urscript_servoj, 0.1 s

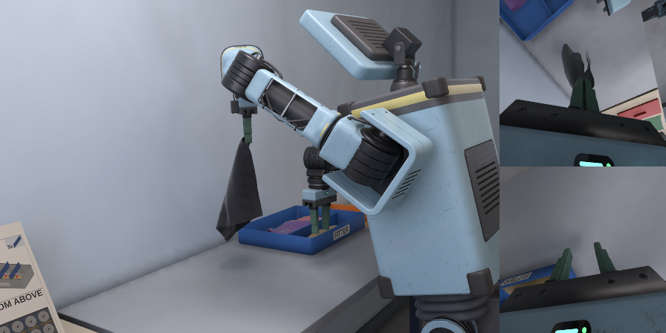R joints 98 28 -96 122 -98 85 -80, 334 -75 123, 0 0 -100, 10 100 0, 42. L joints 137 11 -106 70 -56 94 -79, 496 46 397, 0 0 -100, -71 71 0, 2. Torso joints 495. Base. Camera -451 1272 534, 60 -78 -14, -79 -60 -5
servoj([1.7139, 0.4910, -1.6707, 2.1378, -1.7075, 1.4888, -1.3896]) # right
rq_move(158) # right
servoj([2.3894, 0.1854, -1.8447, 1.2189, -0.9774, 1.6429, -1.3805]) # left
rq_move(249) # left
set_torso([0.495])
set_base([0.000, 0.000, 0.0000])

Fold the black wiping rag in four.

servoj([1.7127, 0.4922, -1.6713, 2.1367, -1.7077, 1.4875, -1.3918]) # right
servoj([2.3889, 0.1870, -1.8445, 1.2217, -0.9783, 1.6411, -1.3810]) # left
rq_move(255) # left
set_base([0.000, 0.000, 0.0001])
